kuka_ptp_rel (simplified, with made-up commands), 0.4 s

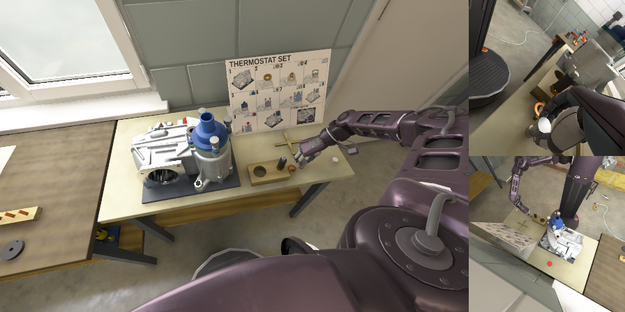R joints 70 72 -115 68 149 -56 -118, 375 -403 749, 0 0 -100, 16 99 0, 19, tips 13 24 104, 20 55 105, 6 56 105, -8 34 48, -18 34 44. Torso joints 642. Base. Head -20 57. Camera 117 -28 1350, 52 -19 -84, -34 -94 0

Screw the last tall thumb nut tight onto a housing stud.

PTP_REL {A1 1.24, A2 0.85, A3 0.06, A4 1.20, A5 -1.20, A6 -0.37, A7 1.34}
GRIP(4.1)
SET_ring({ring_x -1.0, ring_y 0.9, ring_z -0.9})
SET_little({little_x -0.2, little_y 1.0, little_z -0.8})
